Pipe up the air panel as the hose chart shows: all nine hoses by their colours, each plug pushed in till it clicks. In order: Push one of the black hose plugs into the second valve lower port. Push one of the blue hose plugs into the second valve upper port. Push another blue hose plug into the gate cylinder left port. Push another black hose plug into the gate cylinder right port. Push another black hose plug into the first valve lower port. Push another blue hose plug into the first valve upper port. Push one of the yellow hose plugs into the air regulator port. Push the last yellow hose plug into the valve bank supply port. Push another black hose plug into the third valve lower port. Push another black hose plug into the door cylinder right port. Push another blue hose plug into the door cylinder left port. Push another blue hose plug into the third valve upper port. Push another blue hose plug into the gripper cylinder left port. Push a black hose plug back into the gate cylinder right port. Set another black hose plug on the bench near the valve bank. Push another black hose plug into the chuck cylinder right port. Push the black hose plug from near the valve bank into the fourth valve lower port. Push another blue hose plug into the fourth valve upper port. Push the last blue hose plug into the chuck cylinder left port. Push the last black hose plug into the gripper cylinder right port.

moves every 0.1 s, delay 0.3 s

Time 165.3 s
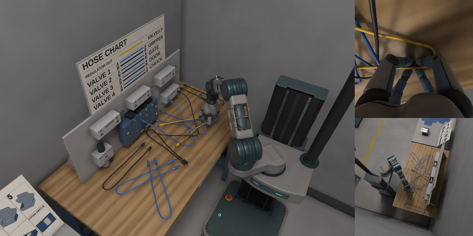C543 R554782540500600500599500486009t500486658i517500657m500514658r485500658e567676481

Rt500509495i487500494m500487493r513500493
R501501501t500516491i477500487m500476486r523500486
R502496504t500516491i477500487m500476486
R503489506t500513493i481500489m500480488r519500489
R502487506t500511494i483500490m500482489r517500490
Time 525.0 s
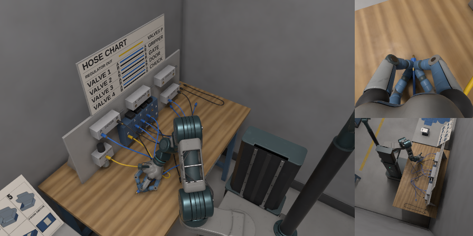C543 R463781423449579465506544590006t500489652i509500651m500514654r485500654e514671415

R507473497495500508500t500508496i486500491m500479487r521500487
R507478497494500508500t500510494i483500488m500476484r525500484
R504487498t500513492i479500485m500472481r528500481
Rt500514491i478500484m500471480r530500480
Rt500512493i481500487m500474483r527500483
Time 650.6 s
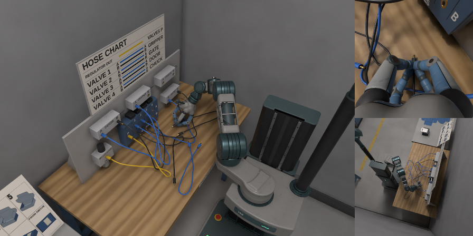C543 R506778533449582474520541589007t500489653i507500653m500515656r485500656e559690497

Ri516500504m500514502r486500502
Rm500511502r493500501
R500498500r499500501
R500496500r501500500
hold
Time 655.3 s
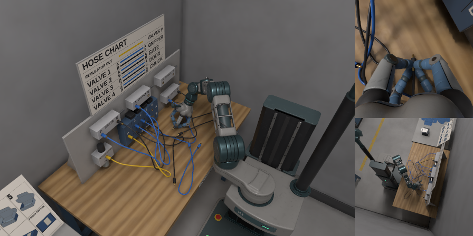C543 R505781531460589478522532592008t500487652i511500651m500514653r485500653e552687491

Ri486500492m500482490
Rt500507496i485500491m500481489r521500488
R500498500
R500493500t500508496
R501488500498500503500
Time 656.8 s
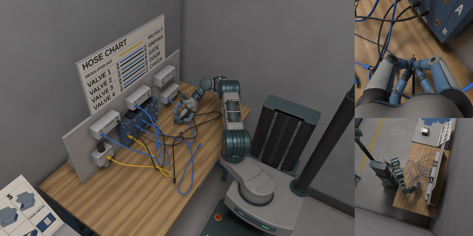C543 R507768532437570467510550586006t500488652i510500652m500514654r485500655e568694503

hold
R502495502499502501500
R505491504499505502500e508491499
R510484507499510503500e513480494
R513478509499513504500
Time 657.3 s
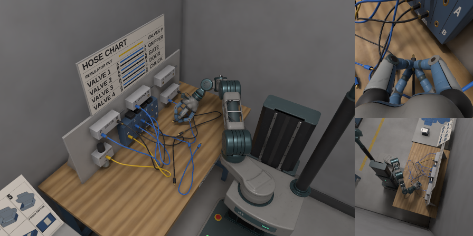C543 R507768532437570466510551586006t500488652i510500652m500514654r485500655e568694504

R515475511499515505500t500512493i478500485m500473482r528500481
R515474512498516505500t500507496i485500491m500480488r522500487
R514473513499517504500
R513473515499517503500
R511474517500517502500t500509495i482500489m500478486r524500485
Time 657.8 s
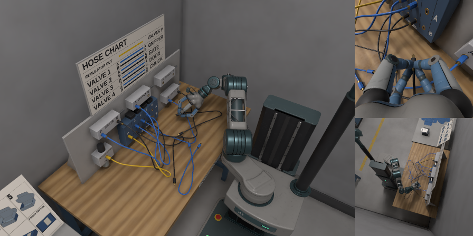C543 R512758537426564480525554581006t500488652i510500652m500514654r485500655e576683498

R511474519500518502500
R510474519500518501500t500510495i481500488m500476485r525500484
R510474520500517501500t500509495i482500488m500478486r524500485
R509474520500517501500t500510494i481500487m500476485r525500484
R508473520500518501500t500509495i482500489m500478486r524500485
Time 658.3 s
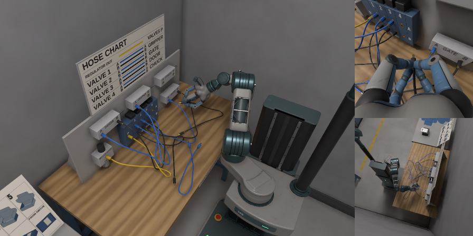C543 R519743547420560505547556568007t500488653i510500653m500514654r485500655e578672488

R501472520500518500500
R493471520500517499500t500511493i479500486m500475483r527500482
R486471521500516498500t500513492i476500483m500471480r530500479
R481473520500515498500t500514491i475500482m500470479r532500478
R479481518500511498500
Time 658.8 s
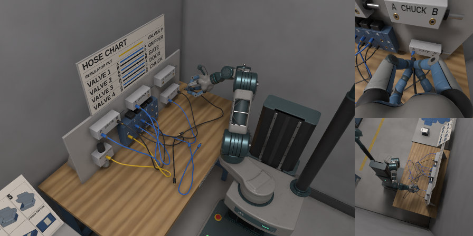C543 R521727560427560532567557547007t500488653i510500653m500514655r485500655e575665478

R479490516500507499500
R484498512
R488502507
R494502503t500512494i478500485m500473482r529500481
Rt500507497i485500490m500480488r522500487
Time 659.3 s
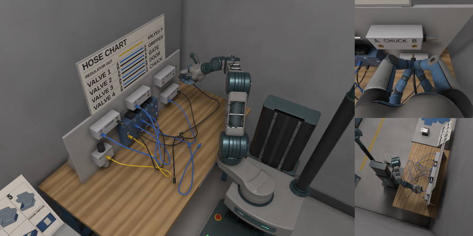C543 R512719569434562543575556535006t500489652i510500653m500514654r485500655e567664476

R500500500500501500500
Rt500508496i484500490m500479487r523500486
hold
hold
hold
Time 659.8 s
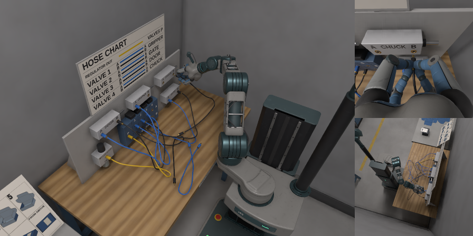C543 R510719570435562544576556534006t500489653i510500653m500514655r484500655e566664477

hold
hold
hold
hold
R498500502502500503500
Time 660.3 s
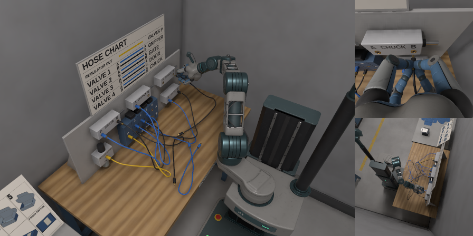C543 R510720570435562544576556534006t500489653i510500653m500514655r484500655e566664477

R497499504504499505500
R496499504503499504500
R496500502501500502500
R496501501
R497501501
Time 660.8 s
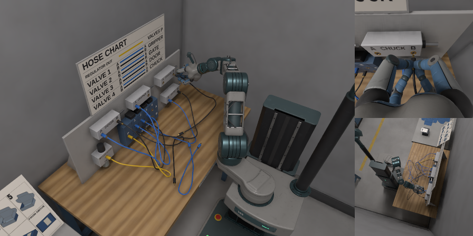C543 R509719571432557546573558537006t500489653i510500653m500514655r484500655e566665478

R498500502
R498500501
R498500501t500509495i482500489m500477486r525500485
Rt500511493i479500486m500474483r528500482
Rt500514492i476500483m500471480r531500479
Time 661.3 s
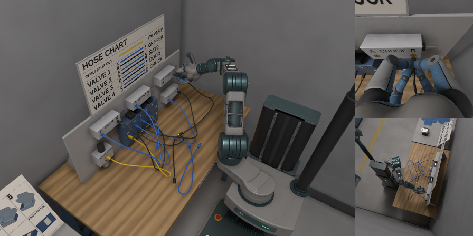C543 R508720572431556546572558537006t500489653i510500653m500514655r484500655e566666478

Rt500515491i474500481m500469478r533500477
Rt500514491i475500481
hold
hold
R497500501
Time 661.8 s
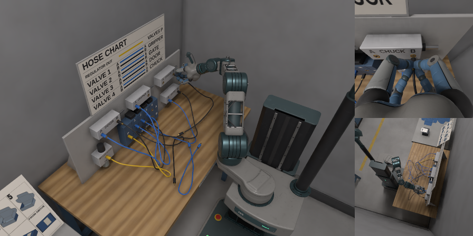C543 R508719572431556546572558537005t500489652i509500653m500514655r485500655e566666478

R495500502
R493500503
R491500504
R490500505
R491499505501500501500
R493500503
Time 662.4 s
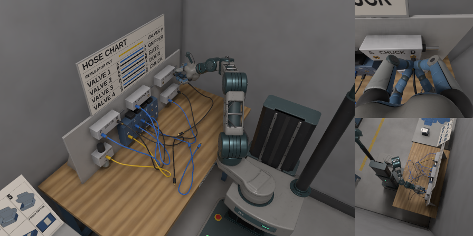C543 R507719573432557546573558536005t500490652i509500653m500514655r485500655e565666479

R494501503
R495501502
R497501500
R498501500
hold
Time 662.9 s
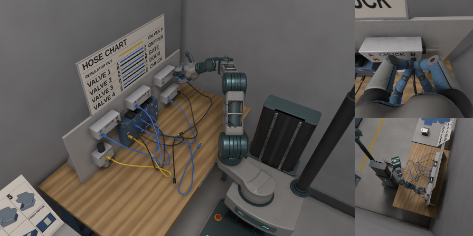C543 R506719573431556546572559536005t500490652i509500652m500514655r485500655e565667480

hold
hold
R499501500t500513492i476500483m500471479r531500478
Rt500504498i488500492m500483489r520500488
Rt500490503i507500501m500502499r500500498
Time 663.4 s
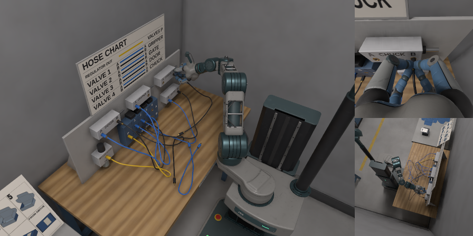C543 R506719573431556546572559537005t500490652i509500653m500514655r485500655e565666479

R499500499t500483505i518500505m500514503r488500502
Rt500482505i520500505m500516503r486500502
R500498500t500490503i516500504m500515503r487500503
R503495499500500499500i506500501m500506501r495500501
R504492497500499499500m500501500
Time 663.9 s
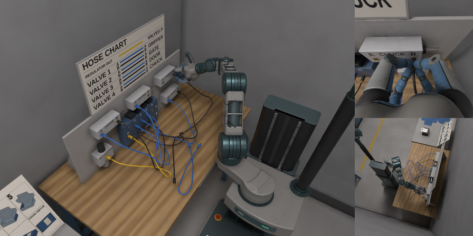C543 R506719573431556546572559537024t500477656i519500655m500521656r479500656e565666479

R507488491499497499500i499500500m500498500
R510486485498494498500
R512487477498490497500
R511492469498486496500
R509501466498483495500
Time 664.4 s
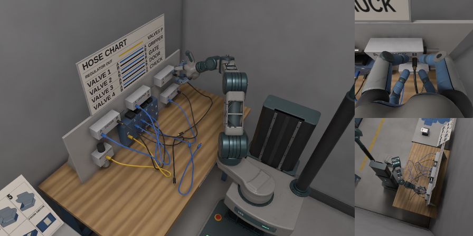C543 R508715569430558542572558539039t500471658i529500657m500529658r471500658e567664477

R506511465498482494500
R504520465498482493500
R502526465499483492500
R501529466499483491500
R500529465498483491500
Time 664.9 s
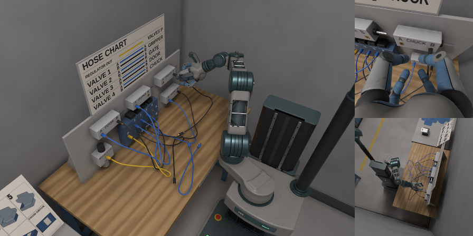C543 R512716553427565523564553555038t500471658i529500658m500528658r471500658e571663476

R501529466498484491500
R501530467499484491500
R501532469499484491500
R501536472499486491500
R501542478500488492500
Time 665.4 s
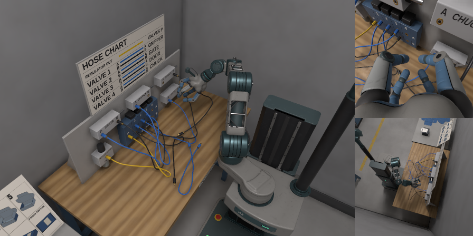C543 R513733532436577498551544574038t500471658i529500658m500528658r471500658e568663474

R500547482501490493500
R499550485501491494500
R500549486502492494500
R500540488502493495500
R500529491501495496500
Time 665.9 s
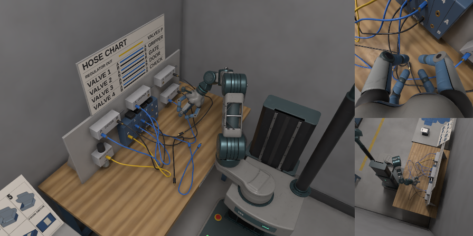C543 R514757521448584486538538584038t500471658i529500658m500528658r471500658e562666475

R501516496501498497500
R500506498
hold
hold
R500500501
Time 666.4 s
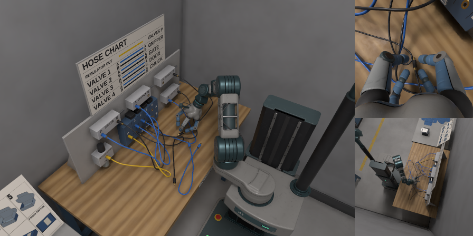C543 R514771516454587483534534588038t500471658i529500658m500528658r471500658e558669477

hold
R500500500500499500500
R501503501498498503500
R501507502497497506500
R502510504496495510500
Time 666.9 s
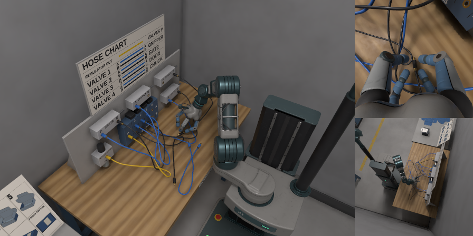C543 R514771517454587483534534588038t500471658i529500658m500528658r471500658e558669477

R501512504495494512500
R502513503496495510500
R501513502497497507500
R500511500
R500509500
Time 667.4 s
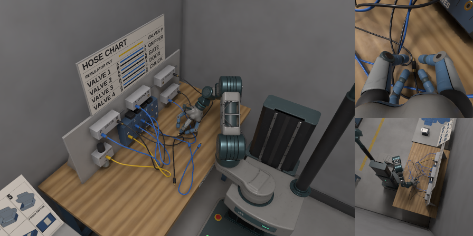C543 R514777518443577472519545587038t500471658i529500658m500528658r471500658e565678489

R500507500
R500507500m500501500
R500507500
Rm500504501
Rm500506502r495500503
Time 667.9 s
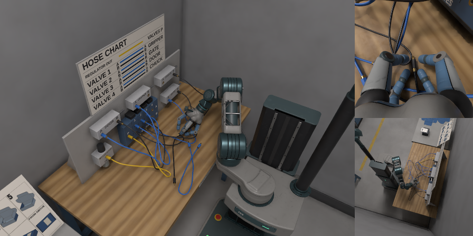C543 R514780518441576472517546587035t500471658i529500658m500525656r474500656e566682493

Rt500507499i494500500m500499502r501500502
R500506499t500504499i496500499m500501501r499500501
R499506499t500509496i486500494m500491496r509500496
R499506499t500516492i476500487m500480490r519500490
Rt500517492i475500487m500478489r521500489
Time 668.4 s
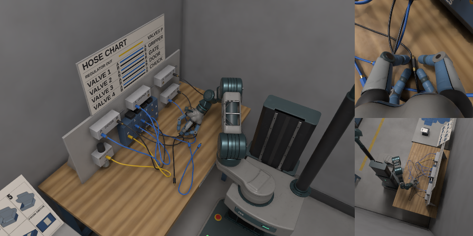C543 R515780518441576472517546587027t500475657i525500657m500521655r479500655e566682493

R499502499500500501500t500515492i478500486m500477486r523500486
Rt500512494i482500489m500474483r526500483
Ri483500489m500474483r526500483
Rt500511494m500474483r526500483
Rt500512493i482500488m500473482r527500482
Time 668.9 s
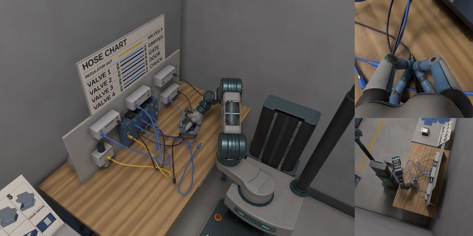C543 R514782518441575472517546587006t500489651i507500649m500514653r485500653e566683493

R500500499
R499497499
R499492499
R500482500498500502500m500473482
R502474501497500505500t500510495i486500491m500478486r522500486
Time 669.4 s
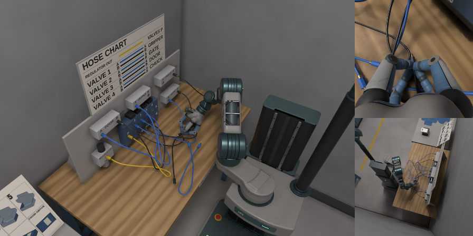C543 R514781518441575472517546587005t500489651i506500649m500513652r487500653e566683493

R504473502497500507500t500506497i490500494m500483490r517500490
R503476502497500508500t500503499i495500498m500488494r512500493
R502486500497500505500t500500501i500500501m500492497r507500497
Rt500497502i505500503m500498499r502500499
Rt500496503i506500504m500500501r500500501
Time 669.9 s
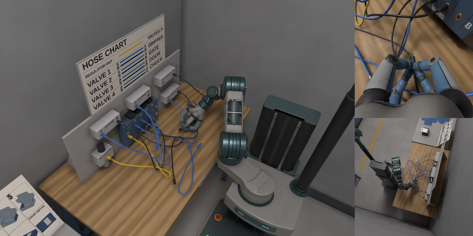C543 R515769519434569469513551585006t500488652i507500650m500513653r487500653e571681493

Rt500498502m500499500r501500500
Rt500499501r503500499
Rt500502499i499500500m500495498r505500498
Rt500503499i497500499m500493497r507500497
Rt500503499i496500498m500492497r508500497
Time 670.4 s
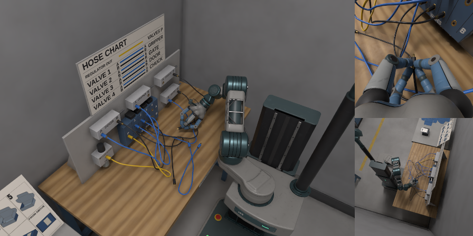C543 R515768518433567468512553584013t500484656i513500654m500516656r483500656e572681494

Rt500503499i496500498m500491496r509500496
Rt500503498i495500497m500490495r510500495
Rt500499500i501500501m500496498r504500498
Rt500499501
hold
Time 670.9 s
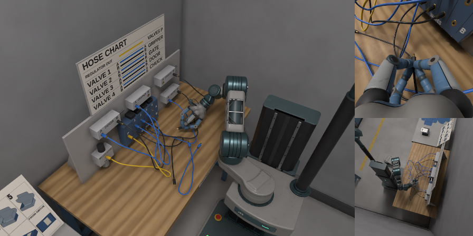C543 R515768518433567468512552584009t500488654i510500653m500515656r485500656e572681494

Rm500495498r505500498
Rt500501499i498500499m500494497r507500497
Rt500502499i497500499m500492497r508500497
Rt500503499
Rt500500501i500500501m500495498r505500498
hold
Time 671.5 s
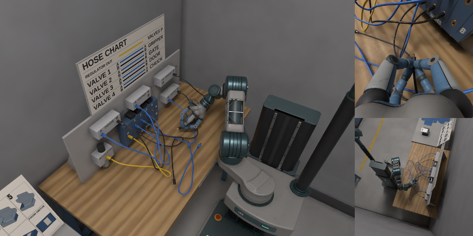C543 R515768518433567468512552584010t500487655i511500654m500516656r484500656e572681494

Rt500501500i499500500m500494498r506500498
hold
hold
Rm500493497r507500497
hold
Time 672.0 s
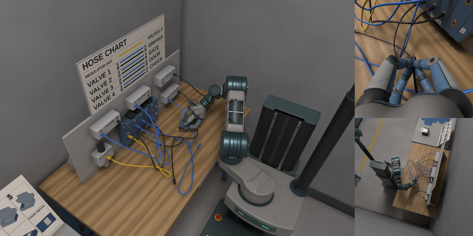C543 R515768518433567468512552584010t500487656i511500655m500516657r484500657e572681494

Ri498500499
hold
hold
hold
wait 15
Rt500502499
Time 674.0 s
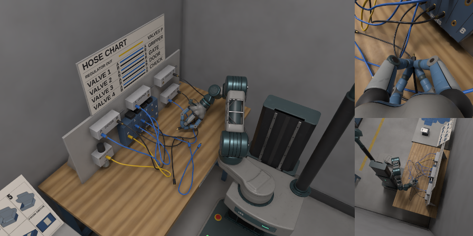C543 R515768518433567468512552584009t500487656i510500655m500516657r485500657e572681494

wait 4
R497499507500502499500
R494498514501505498500
R490498521502508497500
R488498525502510495500
R487502525503509492500
R487505523504507488500
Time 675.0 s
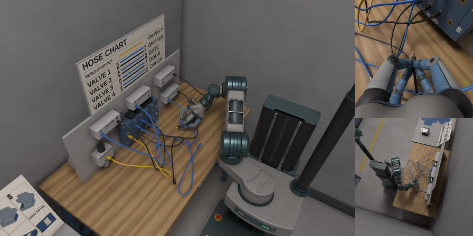C543 R513767524433569473519551584009t500487655i510500655m500516657r485500657e570681494

R488507520505505486500
R489509517505504485500
R492512512504503489500
R495514506503502494500
R499513502
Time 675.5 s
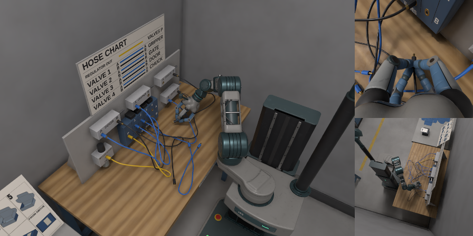C543 R507770535445582484537541583009t500488655i510500655m500516657r485500657e560681492

R500511500500500499500t500501500
R500507500t500497500i503500500m500498498r502500498
Rt500490501i512500502m500506500r493500500
R501500500t500485502i517500503m500512501r488500501
Ri515500503m500512501r488500501
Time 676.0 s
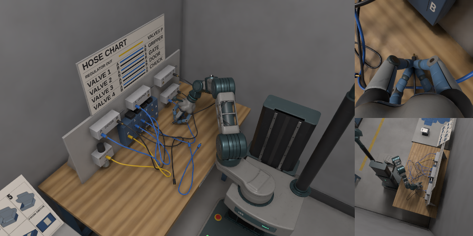C543 R506777538452587487542536584010t500487656i511500655m500516657r484500657e557683492

Rm500511501
Rm500508500
Rm500506500r499500500
hold
Rm500502500
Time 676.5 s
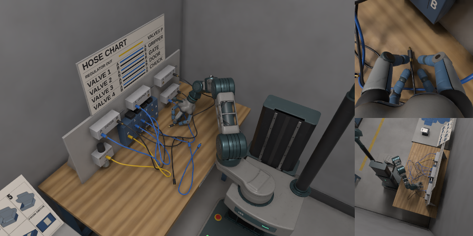C543 R506777538452587488542535584037t500472658i528500658m500528658r472500657e557683492

R500500500
R500499500m500499500
R500497500
R499492499500499500500m500499500
R497488497500497500500m500499501
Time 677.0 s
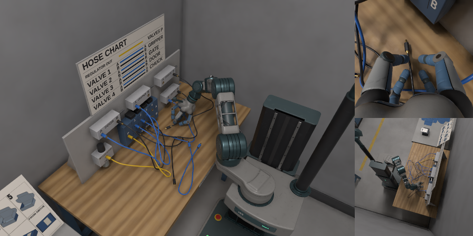C543 R506777538452587488542535584041t500472658i528500658m500532657r471500658e557683492

R495488495500494500500
R495491494500493500500m500498500
R497496496500495500500
R499499498
Rm500499500
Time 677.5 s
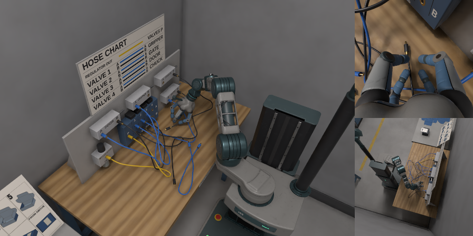C543 R504772536453587484536535586039t500472658i528500658m500530658r471500658e556681491

hold
hold
hold
hold
hold
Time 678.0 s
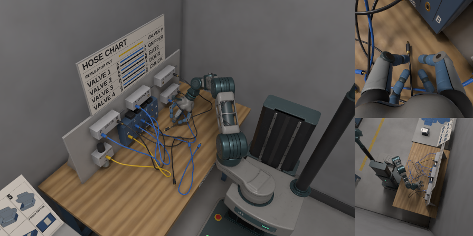C543 R504772535453587484535535587037t500472658i528500658m500528658r471500658e556681492

hold
hold
hold
hold
hold
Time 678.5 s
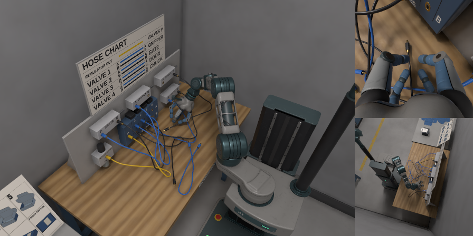C543 R504772535453587484535535587037t500472658i528500658m500528658r471500658e556681492

hold
hold
hold
hold
hold
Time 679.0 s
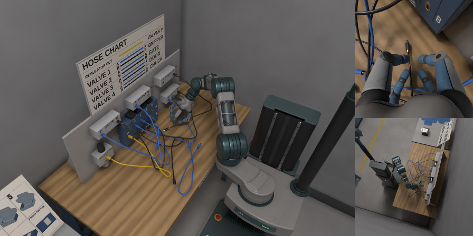C543 R504772535453587484535535587037t500472658i528500658m500528658r471500658e556681492

Rm500501500
hold
hold
hold
hold
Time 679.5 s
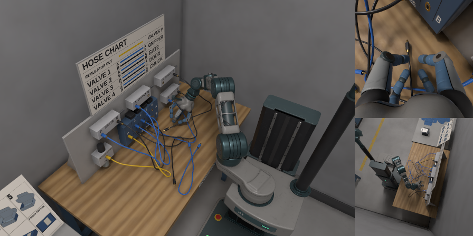C543 R504772535453587484535535587038t500472658i528500658m500529658r471500658e556681492

R499500499500500501500
R494502494498498505500
R487504488496496509500
R482507484495495512500
R481509483495495514500m500499500
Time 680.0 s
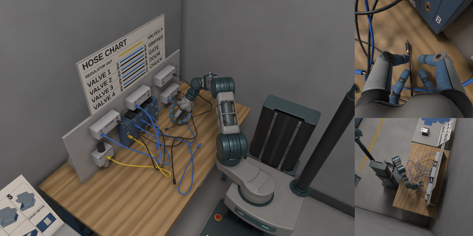C543 R504772535452586483534536587038t500472658i528500658m500529658r471500658e557682492

R486511487496496510500
R493513493498498505500
R497512497
R499510498499500501500
R499508500
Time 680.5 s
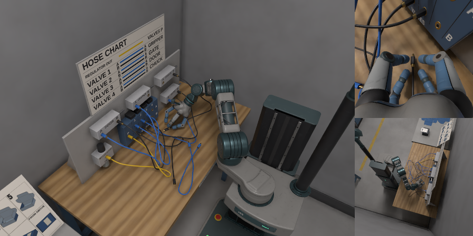C543 R495776528439574473519547586038t500472658i529500658m500528658r471500658e557690498

R500507500
Rm500502501
Rm500504502r496500502
R499505500m500506502r495500502
Rr494500503
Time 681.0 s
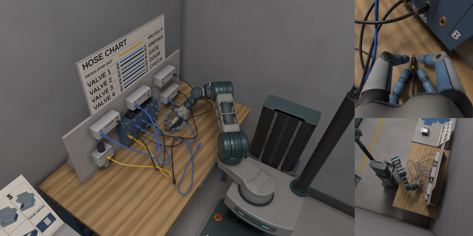C543 R494780527438573472518548586033t500472658i529500658m500524656r475500656e557692499

Rm500508503r493500503
Rr492500503
Rt500506500i493500500m500500503r500500503
Ri489500500m500494502r507500502
R499506499t500511499i489500499m500492501r509500501
R499506499t500505498i494500497m500497498r503500498
Rt500513494i483500491m500486492r513500492
R500503499t500519490i472500483m500475484r525500484
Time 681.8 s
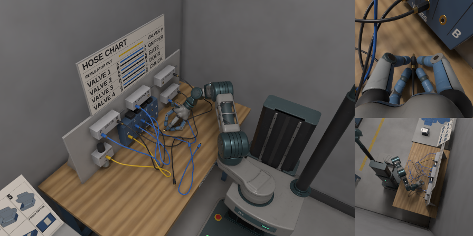C543 R495780527438573472518548586019t500479658i520500658m500517657r483500657e557693499

Rt500522487i469500478m500469479r531500479
Rt500511494i481500487m500476485r524500485
R500502500t500507497i486500492m500482490r518500490
Rt500503499i491500495m500488493r512500493
Rt500500501i497500499m500493497r507500497
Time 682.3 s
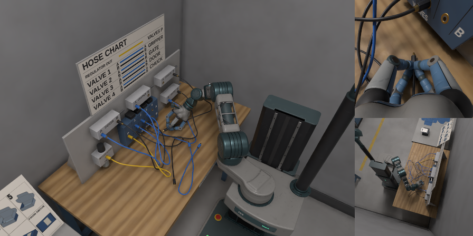C543 R494781527437573472518548586001t500491652i508500652m500512654r488500654e557693499

Rt500497502i502500501m500498499r502500499
R499501500m500498499r502500499
R499497500i501500501m500497499
R500492500500500500500
R503482501499500503500
